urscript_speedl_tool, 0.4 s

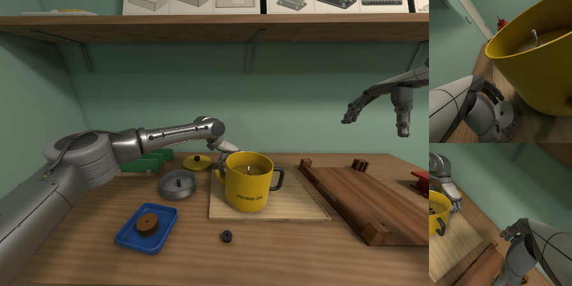R 432 118 381, 0 100 0, -24 0 97, 104, tips 9 -10 133, 25 112 135, 7 113 135, -11 113 131. L 71 369 526, 0 100 0, -97 0 -24, 60, tips 12 -12 134, 26 -89 135, 7 -89 135, -11 -44 71. Base. Head -14 24. Camera 409, 0 41 91, 100 0 0

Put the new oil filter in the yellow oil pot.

speedl(in_tool([0.000, 0.000, 0.000, 0.00, 0.00, 0.00]), a=5) # right
rq_move(0) # right
set_thumb([0.000, 0.000, 0.000]) # right
set_index([0.000, 0.000, 0.000]) # right
set_middle([0.000, 0.000, 0.000]) # right
set_ring([0.000, 0.000, 0.000]) # right
speedl(in_tool([0.000, 0.000, 0.002, 0.00, 0.00, 0.00]), a=5) # left
rq_move(141) # left
set_thumb([0.003, -0.014, 0.000]) # left
set_index([0.000, 0.017, 0.000]) # left
set_middle([0.000, 0.017, 0.000]) # left
set_ring([0.000, 0.000, 0.000]) # left
set_base([0.000, 0.000, 0.000])
set_head([0.00, 0.00])
